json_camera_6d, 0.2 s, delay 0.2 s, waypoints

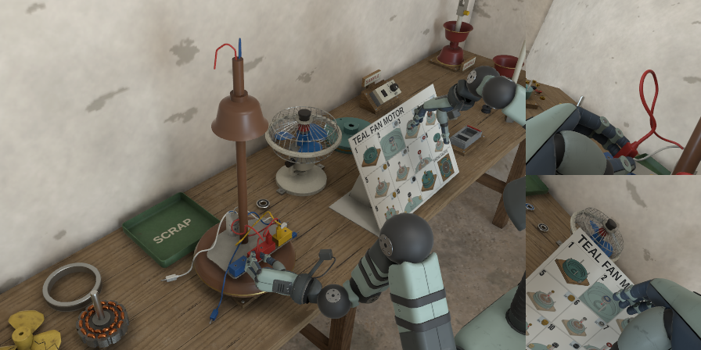R 419 -109 1354, 1 79 61, -60 -49 64, 81, tips 13 -10 103, 18 89 104, 3 90 105, -11 90 102. L -13 184 1213, -43 -44 79, 90 -10 43, 7, tips 13 -28 105, 20 -47 105, 6 -47 105, -8 -36 47. Camera 1060, 0 -79 -61
{"right": {"position": [0.419, -0.109, 1.354], "rotation": [-0.803, 0.369, -0.468, -0.596, -0.490, 0.636], "gripper": 0.081, "thumb": [0.013, -0.010, 0.103], "index": [0.018, 0.089, 0.104], "middle": [0.003, 0.090, 0.105], "ring": [-0.011, 0.090, 0.102]}, "left": {"position": [-0.013, 0.184, 1.213], "rotation": [0.109, -0.895, -0.433, 0.896, -0.100, 0.432], "gripper": 0.007, "thumb": [0.013, -0.028, 0.105], "index": [0.020, -0.047, 0.105], "middle": [0.006, -0.047, 0.105], "ring": [-0.008, -0.036, 0.047]}}

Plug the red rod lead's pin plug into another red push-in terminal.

{"right": {"position": [0.419, -0.109, 1.354], "rotation": [-0.809, 0.363, -0.461, -0.587, -0.495, 0.641], "gripper": 0.081, "thumb": [0.013, -0.010, 0.103], "index": [0.018, 0.089, 0.104], "middle": [0.003, 0.090, 0.105], "ring": [-0.011, 0.090, 0.102]}, "left": {"position": [0.005, 0.170, 1.243], "rotation": [0.014, -0.802, -0.597, 0.930, -0.209, 0.302], "gripper": 0.000, "thumb": [0.015, -0.046, 0.097], "index": [0.018, -0.037, 0.102], "middle": [0.004, -0.039, 0.101], "ring": [-0.008, -0.035, 0.047]}}
